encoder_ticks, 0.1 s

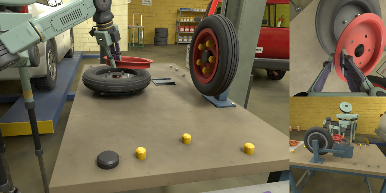R joints 69 98 -60 112 -64 95 -106, 650 -21 172, 14 31 -94, 37 86 34, 15. Torso joints 618. Base. Camera 885 -872 357, -12 93 -35, 99 14 3
2835,3160,1369,3322,1318,3133,845,15,618,0,0,2048

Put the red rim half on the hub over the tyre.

2825,3146,1381,3376,1344,3136,833,0,618,0,0,2048
